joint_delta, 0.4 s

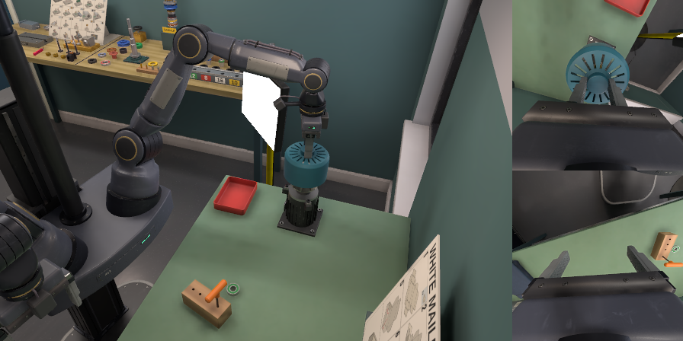R joints 2 -6 0 117 -22 70 5, 318 -289 1082, 0 0 -100, 0 100 0, 110. L joints 12 25 -7 68 -16 81 11, 496 425 1104, 0 0 -100, -47 88 0, 39. Torso joints 547. Camera 841 -414 1751, -41 66 -63, 85 52 0

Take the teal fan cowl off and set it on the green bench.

L439542510441494541564461
